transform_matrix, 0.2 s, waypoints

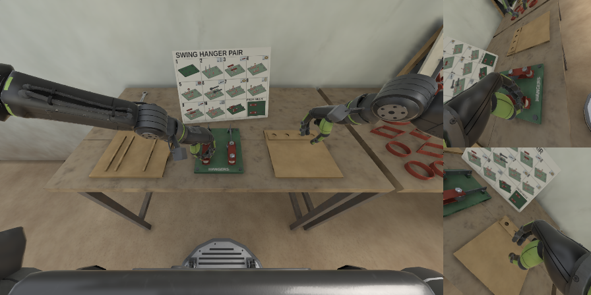R 435 -288 120, -1 -1 -100, 97 25 -1, 24, tips 15 27 124, 24 66 125, 6 66 125, -10 40 66, -21 39 59. L 410 58 53, 2 -3 -100, -55 83 -4, 10, tips 16 -35 123, 24 -58 124, 7 -61 125, -10 -42 57, -22 -41 51. Base. Head 0 50. Camera 99 -1 464, 64 0 -77, 0 -100 0
right matrix: -0.251 0.968 -0.005 0.435 0.968 0.251 -0.007 -0.288 -0.005 -0.007 -1.000 0.120; gripper: 0.024; thumb: 0.015 0.027 0.124; index: 0.024 0.066 0.125; middle: 0.006 0.066 0.125; ring: -0.010 0.040 0.066; little: -0.021 0.039 0.059
left matrix: -0.832 -0.554 0.025 0.410 -0.554 0.832 -0.027 0.058 -0.006 -0.036 -0.999 0.053; gripper: 0.010; thumb: 0.016 -0.035 0.123; index: 0.024 -0.058 0.124; middle: 0.007 -0.061 0.125; ring: -0.010 -0.042 0.057; little: -0.022 -0.041 0.051
base: 0.000 0.000 0.000
head: -0.001 0.871

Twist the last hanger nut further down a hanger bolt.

right matrix: -0.251 0.968 -0.005 0.435 0.968 0.251 -0.007 -0.288 -0.005 -0.007 -1.000 0.119; middle: 0.007 0.067 0.125; ring: -0.010 0.041 0.066; little: -0.022 0.039 0.059
left matrix: -0.920 -0.393 0.017 0.411 -0.393 0.919 -0.029 0.058 -0.004 -0.034 -0.999 0.053; gripper: 0.000; thumb: 0.014 -0.040 0.122; index: 0.023 -0.056 0.124; middle: 0.006 -0.057 0.123; ring: -0.010 -0.043 0.056; little: -0.021 -0.041 0.051
